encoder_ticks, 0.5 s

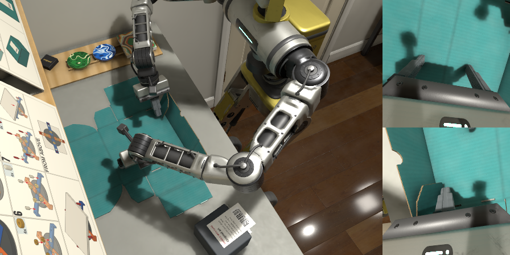R joints 71 44 -92 113 80 -61 -25, 373 -78 26, -1 37 -93, 100 4 1, 0. L joints 72 29 -89 79 91 -62 -42, 503 63 18, 2 -39 -92, -100 -4 0, 100. Torso joints 390. Base. Camera 604 644 1037, -25 -50 -83, -90 43 2
2857,2553,997,3333,2963,1355,1761,0,2873,2381,1040,2947,3089,1338,1574,100,390,0,0,2048

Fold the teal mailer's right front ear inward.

2868,2645,1032,3269,3053,1327,1643,0,2859,2374,1030,2935,3077,1351,1566,100,389,0,0,2048
